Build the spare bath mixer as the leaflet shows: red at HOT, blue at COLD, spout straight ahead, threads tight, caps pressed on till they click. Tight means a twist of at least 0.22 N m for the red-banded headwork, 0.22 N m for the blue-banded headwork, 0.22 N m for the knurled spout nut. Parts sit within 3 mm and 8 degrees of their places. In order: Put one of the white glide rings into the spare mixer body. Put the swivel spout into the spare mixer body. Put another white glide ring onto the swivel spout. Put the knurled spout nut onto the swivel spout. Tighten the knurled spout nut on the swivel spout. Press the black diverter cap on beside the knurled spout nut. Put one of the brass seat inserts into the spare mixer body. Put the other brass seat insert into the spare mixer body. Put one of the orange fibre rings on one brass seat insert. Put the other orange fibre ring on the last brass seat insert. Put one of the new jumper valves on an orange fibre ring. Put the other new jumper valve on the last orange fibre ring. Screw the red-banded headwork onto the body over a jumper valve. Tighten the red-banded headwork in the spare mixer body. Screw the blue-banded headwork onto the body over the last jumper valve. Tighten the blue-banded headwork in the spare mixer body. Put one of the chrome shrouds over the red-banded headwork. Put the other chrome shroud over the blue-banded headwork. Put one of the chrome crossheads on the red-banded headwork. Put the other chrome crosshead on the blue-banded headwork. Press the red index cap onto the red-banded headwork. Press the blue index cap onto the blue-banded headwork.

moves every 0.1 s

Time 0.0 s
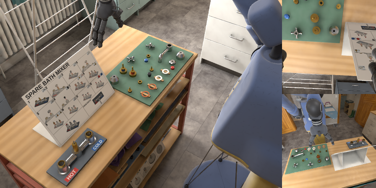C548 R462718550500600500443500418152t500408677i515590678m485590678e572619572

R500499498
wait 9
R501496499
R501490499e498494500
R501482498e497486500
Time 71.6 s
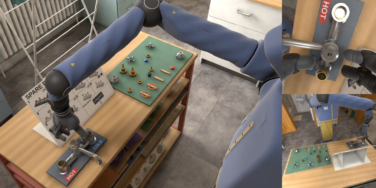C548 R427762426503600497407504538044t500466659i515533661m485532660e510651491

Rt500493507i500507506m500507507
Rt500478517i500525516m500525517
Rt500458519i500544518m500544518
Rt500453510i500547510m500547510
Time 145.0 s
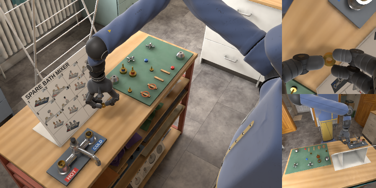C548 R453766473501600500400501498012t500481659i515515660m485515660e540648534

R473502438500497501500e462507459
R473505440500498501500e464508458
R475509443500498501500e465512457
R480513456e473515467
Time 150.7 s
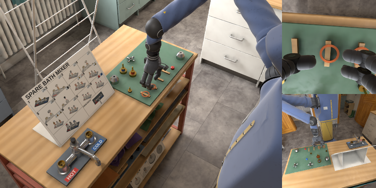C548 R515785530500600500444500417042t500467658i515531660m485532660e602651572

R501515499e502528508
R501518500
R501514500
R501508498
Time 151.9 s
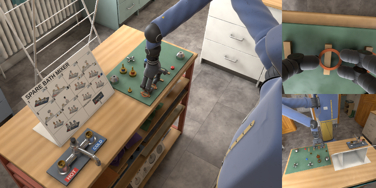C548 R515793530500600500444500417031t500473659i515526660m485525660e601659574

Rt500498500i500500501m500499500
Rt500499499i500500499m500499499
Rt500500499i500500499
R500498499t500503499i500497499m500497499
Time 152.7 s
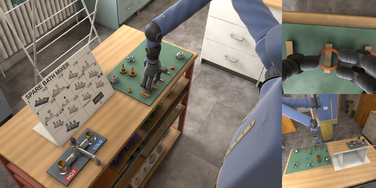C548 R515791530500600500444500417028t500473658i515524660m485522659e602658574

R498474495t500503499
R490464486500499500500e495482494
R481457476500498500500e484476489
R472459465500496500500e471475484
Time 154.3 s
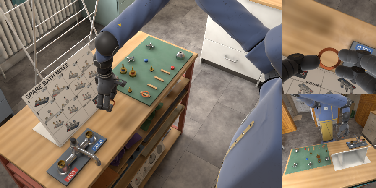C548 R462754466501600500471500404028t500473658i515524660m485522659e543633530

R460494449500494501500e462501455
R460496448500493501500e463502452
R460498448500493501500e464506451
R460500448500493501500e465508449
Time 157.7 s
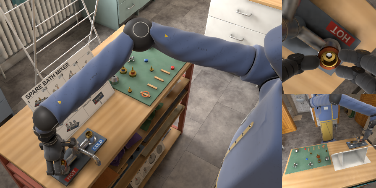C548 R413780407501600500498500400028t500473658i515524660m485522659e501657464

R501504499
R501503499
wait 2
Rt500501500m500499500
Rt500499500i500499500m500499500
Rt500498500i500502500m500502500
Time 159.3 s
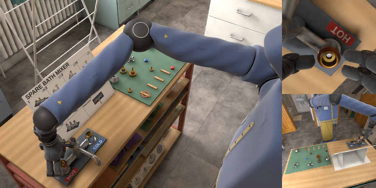C548 R414780407500600500498500400045t500465659i515533660m485533660e501657464

R503467503500501500500e505482502
R507454507499503500500e509472508
R514448516499504500500
R524451526500505500500
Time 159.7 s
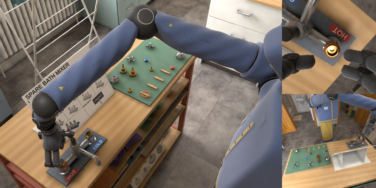C548 R416763410500600499494499400045t500465659i515533660m485533660e505645470

R532460537500507499500
R536472544500508499500
R539483548500507499500e526485555
R542492549500507498500e527490555
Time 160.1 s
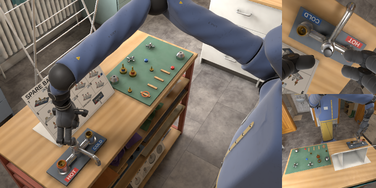C548 R430750427499600500484500401045t500465659i515533660m485533660e516635491

R543498549500507498500e528495554
R542502549500507499500e529500553
R541506549500507499500e531503552
R542509549500508499500e531507550
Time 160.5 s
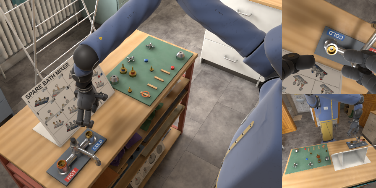C548 R448751448499600499474499403045t500465659i515533660m485533660e530633515

R541511548500508499500e532508547
R541512547500507499500e533510545
R540514546501507499500e534510542
R540516546501507499500e536512541
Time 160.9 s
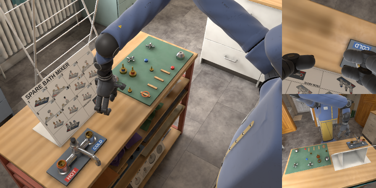C548 R465756469499600500464499407045t500465659i515533660m485533660e546636535

R540517546500507499500e538513540
R540518547500507499500e540514539
R539519546500507499500e541514537
R538520545501507499500
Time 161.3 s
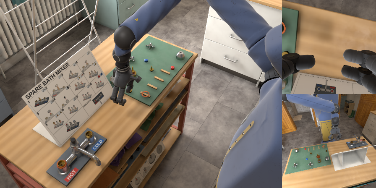C548 R482764489499600499455499411045t500465659i515533660m485533660e563641551

R538522544501507499500
R538524543501507500500e543520531
R536526541500507500500e541519527
R533527537500505500500
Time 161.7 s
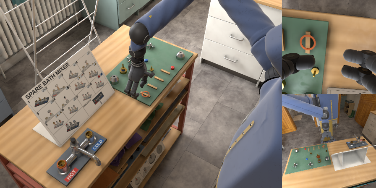C548 R498775507500600499446499416045t500465659i515533660m485533660e581649564

R525526529501503500500
R516522518
R508514507
R503506501
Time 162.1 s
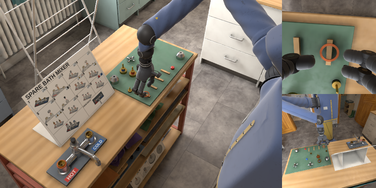C548 R505785517500600500444500417045t500465659i515533660m485533660e589655569

hold
hold
hold
hold
hold
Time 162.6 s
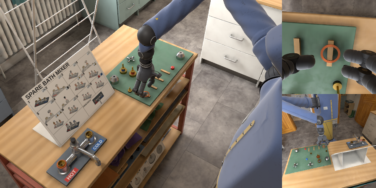C548 R506785517500600500444500417045t500465659i515533660m485533660e590656569

R500498498
R500498497
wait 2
R500498499
R500500499t500502500i500499500m500499500
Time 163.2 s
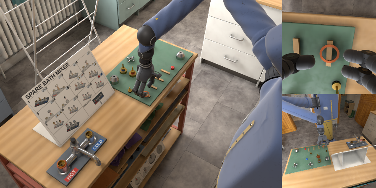C548 R506785516500600500444500417045t500465659i515533660m485533660e589655569

R500506499t500501500
R500514499e497508501
R500517499
R500515499500500500500
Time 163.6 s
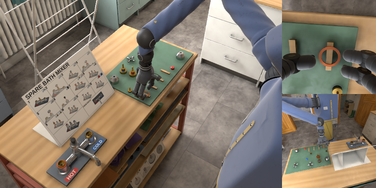C548 R505790516500600500444500417043t500467659i515532660m485532660e587658569

R500508499
hold
hold
R501498498
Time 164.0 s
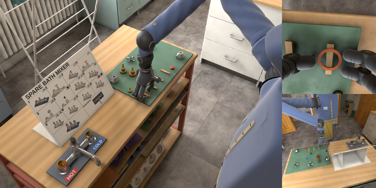C548 R505793517500600500444500417043t500467659i515532660m485532660e587659569

hold
hold
Rt500506500i500492500m500492500
R501499499i500490500m500490500
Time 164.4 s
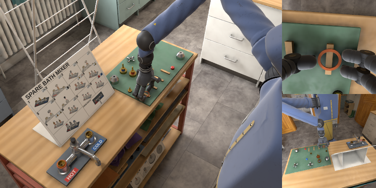C548 R505793516500600500444500417036t500469659i515528660m485528660e587659569

Ri500495500m500495500
Rt500503500i500496500m500496500
Rt500500499i500499500m500500499
Rt500501498i500498499m500498499
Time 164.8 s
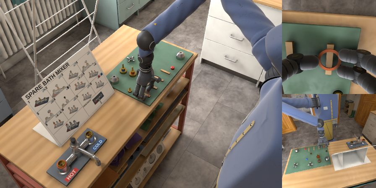C548 R506793516500600500444500417031t500472658i515525660m485524659e587659569

hold
Rt500502499i500497499m500497500
Rt500501500i500498500m500498500
Rt500502500
Ri500498500m500498500
Rt500503500i500497500m500497500
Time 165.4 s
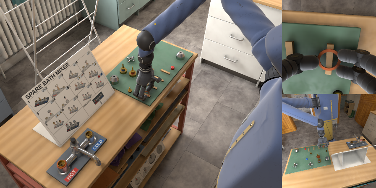C548 R505792516500600500444500417029t500472658i515523660m485523660e587659569

hold
Ri500497499
Rt500503499
R501499499
R501496499
R501493498
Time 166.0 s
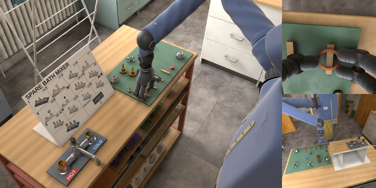C548 R506792517500600500444500417028t500472659i515523660m485522660e587659569

R499486497
R498477496
R489471487500497500500e493483493
R476469472500493500500e475479484
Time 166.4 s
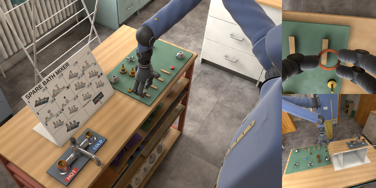C548 R503783513499600500446499416028t500472659i515523660m485522660e587655568

R464471459500489499500e457481475
R458476452500486499500e450485470
R457482450500485500500e449488467
R457485450500484500500e450492466
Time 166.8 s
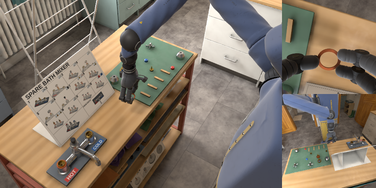C548 R485774494500600500464500407028t500472659i515523660m485522660e567647556

R457487450500484500500e450493463
R455489448500484501500e451494460
R455491448500484501500e453496458
R455493448500484501500e455498455
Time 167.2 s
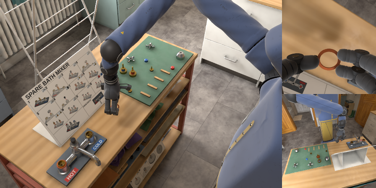C548 R466770473501600500487500401028t500472659i515523660m485522660e546643538

R455495448500484501500e457500454
R455497448500484501500e458502451
R456502450500486501500e460506451
R459508453500488501500e463511452
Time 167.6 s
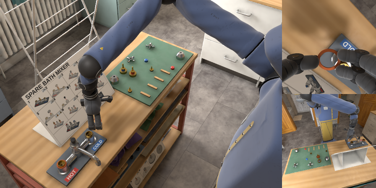C548 R446770452501600500509500400028t500472659i515523660m485522660e527643517

R468514463500491501500e471514463
R482518478e482515479
R494516491
R500508498499500501500
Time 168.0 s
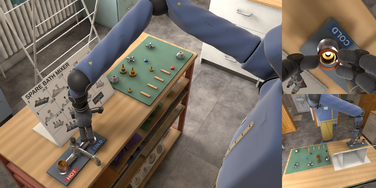C548 R439777444501600500515500401028t500472659i515523660m485522660e518648506

hold
hold
R500499498
R500499498501500501500
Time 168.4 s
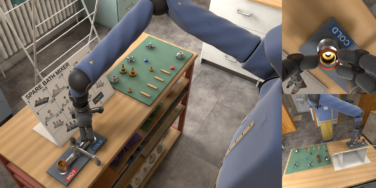C548 R439777444500600500515500401028t500472659i515523660m485522660e519648507

R500500500501500502500
R500501501
R501503500
R501504499501500500500
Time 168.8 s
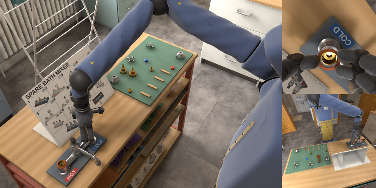C548 R439778444499600500515501401028t500472659i515523660m485522660e519649507

R500504498
R500504498
R501504499
R501504499
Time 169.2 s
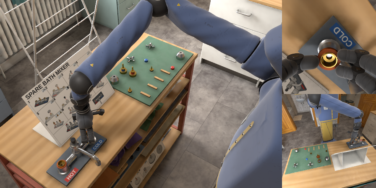C548 R439780444499600501515501401028t500472659i515523660m485522660e518650507

R500504499
R500503499
hold
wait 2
Rt500500499i500503500m500503500
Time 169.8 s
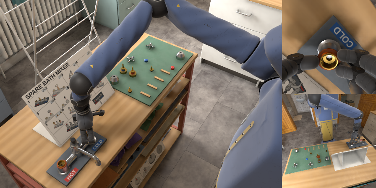C548 R439781444499600501515501401028t500472659i515523660m485522660e518651507

Rt500495501i500508500m500508500
Rt500493501i500510500m500510500
Rt500494501i500509501m500510501
Rt500498499m500505500
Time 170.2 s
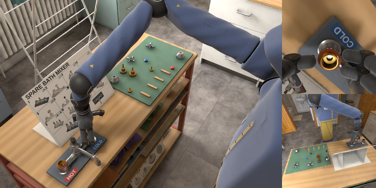C548 R439782445499600501515501401043t500466659i515531660m485531660e518651507

R501497498i500501500m500501500
R501495499
R501489500
R502481502
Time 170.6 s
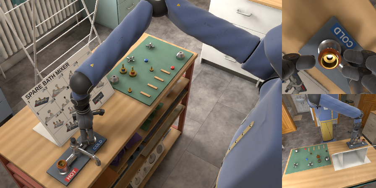C548 R439780445499600501515501401044t500466658i515533660m485533660e518650507

R507476511
R516476527e520483523
R524480543e529484536
R530487551e533490542
